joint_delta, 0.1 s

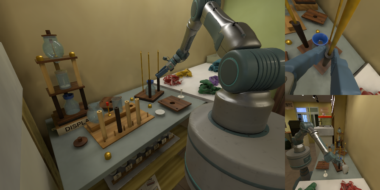R joints 17 53 82 62 60 54, 716 -16 158, 28 71 -64, 93 -37 0, 19. Torso joints 197. Base. Camera -227 411 453, 87 -27 -41, -32 -95 -6

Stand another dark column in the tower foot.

R500501497499501502514 B500500500
